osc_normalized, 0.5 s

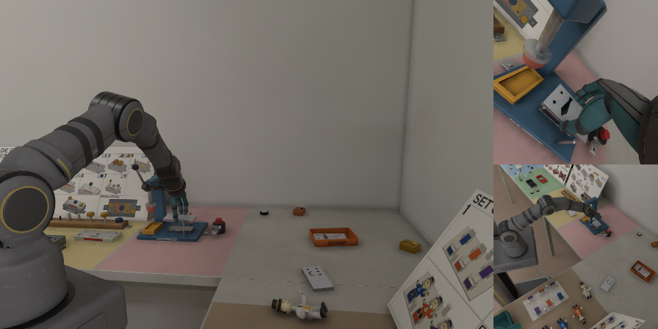R 636 189 69, 0 0 -100, 93 36 0, 44, tips 13 11 105, 18 68 105, 3 68 105. Base. Camera -161 -530 443, 85 49 -19, 49 -87 -2

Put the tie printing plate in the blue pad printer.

[-0.001, 0.007, -0.076, -0.059, -0.039, -0.002, 0.28, 0.000, 0.000, 0.000, 0.000, 0.000, 0.000, 0.000, 0.000, 0.000, 0.000, 0.000, 0.000]
